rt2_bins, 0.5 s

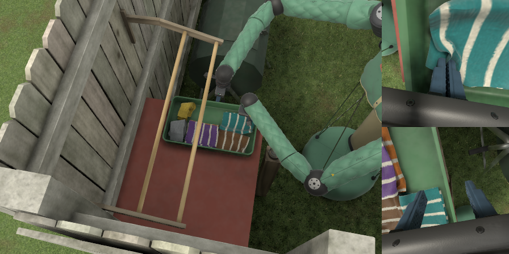R 829 -286 149, 12 -5 -99, -41 -91 0, 60. L 687 -156 24, -8 3 -100, 85 -52 -9, 2. Base. Camera 1044 626 1820, -2 -42 -91, -97 21 -8

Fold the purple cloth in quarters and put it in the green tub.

0 128 128 128 128 128 128 116 128 127 128 128 128 128 255 128 128 128
